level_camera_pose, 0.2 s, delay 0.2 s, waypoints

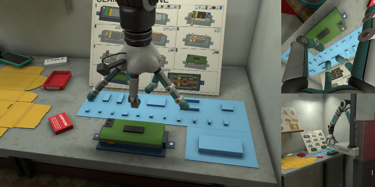R -18 375 526, -3 100 0, 19 1 98, 44, tips 0 -30 132, 113 -37 129, 17 24 133, -17 24 132, -113 -37 129. Base. Camera 485, -2 57 82, 100 4 0
R496594382497600500519501598044t500500500i500500500m500500500r500500500l500500500 B500500500

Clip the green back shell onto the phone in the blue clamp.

done
